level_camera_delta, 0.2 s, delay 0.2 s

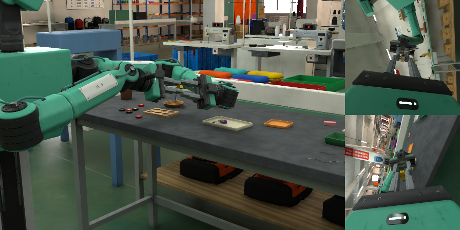R 11 256 1409, 76 26 59, 12 84 -53, 16. L 32 263 1425, -76 -27 -59, 12 83 -54, 33. Camera 458, 0 24 97, 100 1 0

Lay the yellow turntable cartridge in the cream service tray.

R500500500500500500484 L499500500500500500467
